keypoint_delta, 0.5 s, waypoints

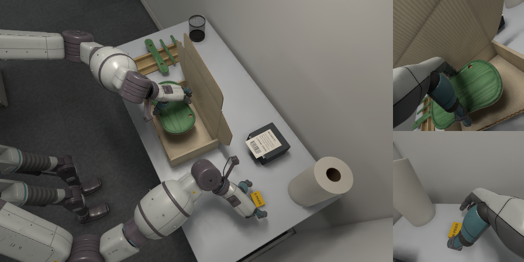R 219 922 168, 59 77 24, 38 0 -93, 64, tips 22 1 153, 22 116 154, 8 55 93. L -99 851 526, -9 98 18, -91 -1 -42, 119, tips 21 15 151, 30 -131 153, 6 -129 154. Base. Camera 992, 0 90 44, 100 0 0

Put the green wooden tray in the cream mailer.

R500499500498500504501500496t500501501m500500500 L517514478516504497498500487t502469505i500519504m500510501 B500500500
